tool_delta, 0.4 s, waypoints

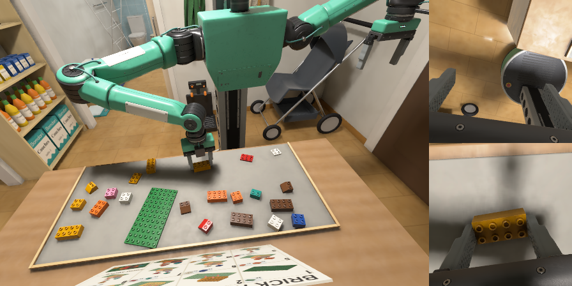R -86 536 516, 1 100 0, 97 -1 23, 62. L 516 247 655, 0 100 0, -99 0 -17, 110. Base. Camera 567, -4 65 76, 100 7 0

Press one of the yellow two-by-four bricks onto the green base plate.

R487484470500500523488 L500500500500500500500 B500500500
